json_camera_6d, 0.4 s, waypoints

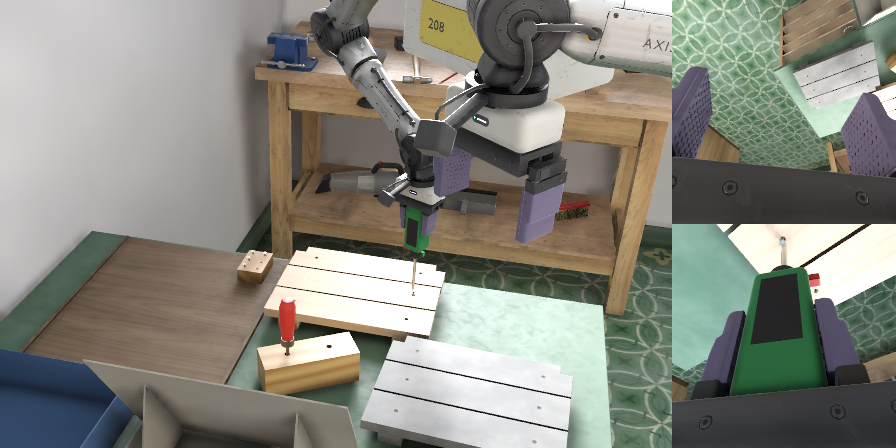R 173 0 1744, -2 87 50, -78 -32 53, 42. L 143 -21 756, -2 87 50, -60 -41 69, 94. Base. Camera 1088, 2 -87 -50
{"right": {"position": [0.173, 0.000, 1.744], "rotation": [-0.624, 0.382, -0.682, -0.781, -0.323, 0.534], "gripper": 0.042}, "left": {"position": [0.143, -0.021, 0.756], "rotation": [-0.802, 0.285, -0.525, -0.597, -0.408, 0.691], "gripper": 0.094}, "base": [0.000, 0.000, 0.000]}

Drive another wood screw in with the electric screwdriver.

{"right": {"position": [0.174, -0.001, 1.742], "rotation": [-0.624, 0.380, -0.683, -0.781, -0.321, 0.535], "gripper": 0.032}, "left": {"position": [0.143, -0.021, 0.756], "rotation": [-0.802, 0.285, -0.525, -0.597, -0.408, 0.691], "gripper": 0.094}, "base": [0.000, 0.000, 0.000]}
